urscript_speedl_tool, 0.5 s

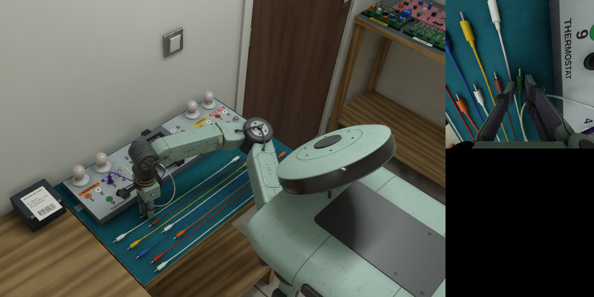R -180 1230 956, 0 100 0, -55 0 83, 18. Base. Camera 2112, 3 70 71, 100 -5 0

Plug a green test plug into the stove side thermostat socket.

speedl(in_tool([-0.007, 0.000, 0.001, 0.00, 0.00, 0.00]), a=5)
rq_move(237)
set_base([0.000, 0.000, 0.000])
